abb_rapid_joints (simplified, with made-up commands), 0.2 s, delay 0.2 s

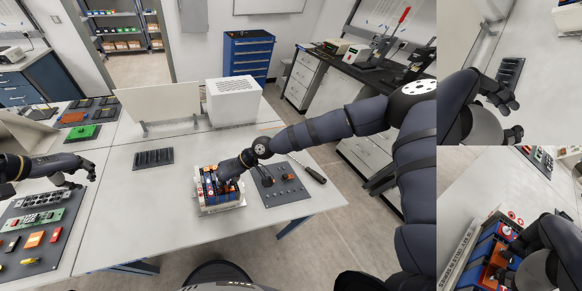R joints 102 32 -134 110 -51 18 121, 416 -50 127, 3 4 -100, -12 99 4, 4, tips 15 34 124, 16 61 126, 7 45 63, -10 42 56, -22 41 51. L joints 112 104 -113 121 97 -56 -21, 392 400 243, -1 0 -100, -82 57 0, 19, tips 15 -30 124, 24 -64 125, 7 -64 125, -10 -40 66, -22 -39 60. Torso joints 865. Base. Camera 129 -4 675, 67 -4 -74, -5 -100 0
T_ROB_R: MoveAbsJ [102.2,32.1,-134.1,110.0,-50.9,18.2,120.9], v10, fine, tool0;
T_ROB_R: g_MoveTo 4.0;
T_ROB_R: Set_thumb [14.9,33.6,124.2];
T_ROB_R: Set_index [16.0,60.6,125.7];
T_ROB_R: Set_middle [6.9,44.5,63.0];
T_ROB_R: Set_ring [-10.5,42.0,56.4];
T_ROB_R: Set_little [-21.7,41.5,51.2];
T_ROB_L: MoveAbsJ [111.7,103.9,-113.2,121.0,96.9,-56.0,-20.6], v10, fine, tool0;
T_ROB_L: g_MoveTo 18.9;
T_ROB_L: Set_thumb [15.1,-29.8,124.1];
T_ROB_L: Set_index [23.7,-63.7,125.5];
T_ROB_L: Set_middle [6.7,-63.7,125.0];
T_ROB_L: Set_ring [-10.3,-40.2,65.7];
T_ROB_L: Set_little [-21.7,-38.7,59.8];
Set_torso [865.2];
Set_base [0.0,0.0,0.0];

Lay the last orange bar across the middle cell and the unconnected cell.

T_ROB_R: MoveAbsJ [106.4,33.1,-133.7,112.3,-49.5,20.1,122.2], v150, fine, tool0;
T_ROB_R: g_MoveTo 6.9;
T_ROB_R: Set_thumb [15.0,31.4,124.2];
T_ROB_R: Set_index [15.9,62.6,125.4];
T_ROB_R: Set_middle [6.9,44.5,66.0];
T_ROB_R: Set_ring [-10.0,40.0,58.9];
T_ROB_R: Set_little [-21.2,39.5,53.2];
T_ROB_L: g_MoveTo 19.2;
T_ROB_L: Set_thumb [15.3,-29.8,124.1];
T_ROB_L: Set_index [23.8,-63.7,124.9];
T_ROB_L: Set_middle [6.6,-62.9,125.0];
T_ROB_L: Set_ring [-10.3,-40.1,65.6];
T_ROB_L: Set_little [-21.4,-38.6,59.9];
Set_base [0.1,0.0,0.0];
